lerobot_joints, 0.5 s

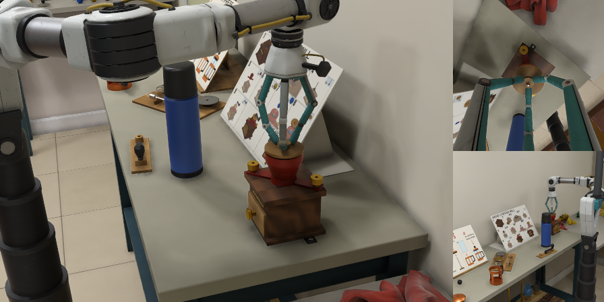R joints 112 72 -112 86 -83 91 17, 498 -457 198, -2 0 -100, -100 8 2, 20, tips 0 -17 198, 14 8 198, -14 8 198. Torso joints 471. Base. Camera -64 -1376 733, 38 80 -46, 90 -44 -4
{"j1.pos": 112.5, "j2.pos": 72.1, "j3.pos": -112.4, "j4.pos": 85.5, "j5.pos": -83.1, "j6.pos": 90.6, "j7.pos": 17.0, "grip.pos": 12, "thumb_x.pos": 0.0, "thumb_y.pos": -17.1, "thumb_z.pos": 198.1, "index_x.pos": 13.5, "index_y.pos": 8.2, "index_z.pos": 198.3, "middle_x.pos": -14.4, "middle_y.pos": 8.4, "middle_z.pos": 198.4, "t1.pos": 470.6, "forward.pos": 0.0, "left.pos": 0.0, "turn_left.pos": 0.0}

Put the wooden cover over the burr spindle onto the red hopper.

{"j1.pos": 112.0, "j2.pos": 72.1, "j3.pos": -112.4, "j4.pos": 85.6, "j5.pos": -83.2, "j6.pos": 89.9, "j7.pos": 17.0, "grip.pos": 3, "thumb_x.pos": 0.0, "thumb_y.pos": -5.2, "thumb_z.pos": 194.3, "index_x.pos": -1.4, "index_y.pos": -1.4, "index_z.pos": 192.3, "middle_x.pos": 1.6, "middle_y.pos": -2.1, "middle_z.pos": 191.8, "t1.pos": 470.6, "forward.pos": 0.1, "left.pos": 0.2, "turn_left.pos": 0.0}
